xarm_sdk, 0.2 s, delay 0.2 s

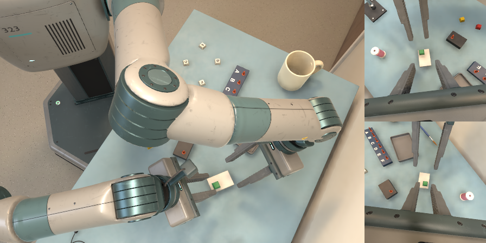R 546 278 89, -7 56 -82, 99 13 0, 30. L 529 364 69, 7 -50 -86, -99 -13 0, 56. Camera 663 190 895, -33 9 -94, 26 97 0
right.set_servo_cartesian([546.4, 277.8, 89.4, 179.9, -34.5, 97.4])
right.set_gripper_position(202)
left.set_servo_cartesian([528.9, 364.0, 69.0, -179.9, -30.4, -82.8])
left.set_gripper_position(372)

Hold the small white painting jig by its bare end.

right.set_servo_cartesian([546.4, 277.6, 89.0, 180.0, -34.5, 97.3])
left.set_servo_cartesian([531.5, 352.0, 46.3, -179.9, -30.4, -82.8])
